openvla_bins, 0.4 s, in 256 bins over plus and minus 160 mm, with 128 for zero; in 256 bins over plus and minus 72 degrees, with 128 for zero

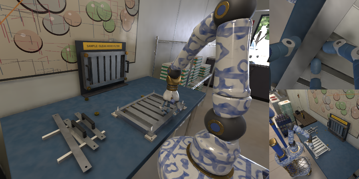R 203 139 726, -2 94 34, -75 -24 62, 34, tips 0 -31 147, 17 14 144, -18 14 144. Base. Camera 1301, 7 -92 -39

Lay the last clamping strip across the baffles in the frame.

129 114 122 128 128 128 85 128 127 127 134 130 130 122 130 130 128 128 128
